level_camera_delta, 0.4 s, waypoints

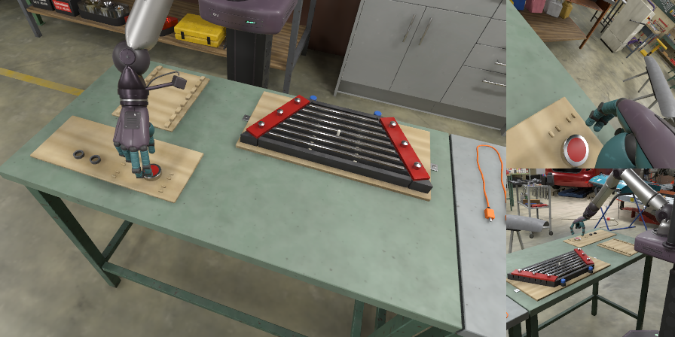R -229 607 515, 0 100 0, 1 0 -100, 60, tips 15 9 124, 24 84 125, 6 85 125, -10 41 66, -21 39 59. Base. Camera 1525, 3 77 63, 100 -4 0

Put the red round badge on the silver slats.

R500533500500499501499t500500500i500500500m500500500r500500500l500500500
